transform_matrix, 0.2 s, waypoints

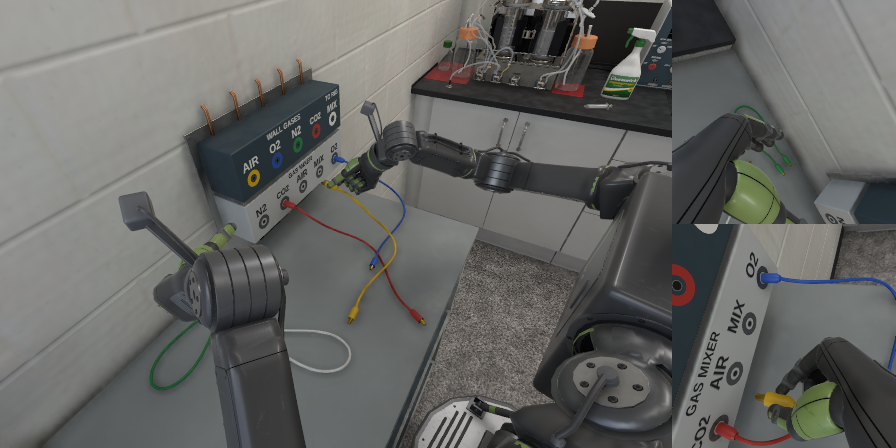R 638 -43 197, 61 60 -52, 26 -77 -59, 1, tips 15 37 125, 16 61 126, 7 45 63, -10 43 55, -22 42 51. L 533 360 342, 69 -62 -37, -37 -74 56, 96, tips 15 12 123, 21 -106 124, 4 -106 125, -13 -107 122, -28 -104 102. Base. Camera 158 481 694, 51 -55 -66, -76 -65 -4
right matrix: 0.751 0.262 0.606 0.638 -0.220 -0.765 0.605 -0.043 0.622 -0.588 -0.517 0.197; gripper: 0.001; thumb: 0.015 0.037 0.125; index: 0.016 0.061 0.126; middle: 0.007 0.045 0.063; ring: -0.010 0.043 0.055; little: -0.022 0.042 0.051
left matrix: 0.621 -0.373 0.689 0.533 0.246 -0.742 -0.623 0.360 0.744 0.557 -0.369 0.342; gripper: 0.096; thumb: 0.015 0.012 0.123; index: 0.021 -0.106 0.124; middle: 0.004 -0.106 0.125; ring: -0.013 -0.107 0.122; little: -0.028 -0.104 0.102
base: 0.000 0.000 0.000

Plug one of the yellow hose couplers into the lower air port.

right matrix: 0.771 0.145 0.621 0.656 -0.285 -0.793 0.538 -0.045 0.570 -0.591 -0.570 0.176; gripper: 0.000; thumb: 0.018 0.056 0.117; index: 0.019 0.042 0.119; ring: -0.010 0.043 0.056
left matrix: 0.621 -0.374 0.689 0.533 0.245 -0.742 -0.623 0.360 0.745 0.556 -0.369 0.342
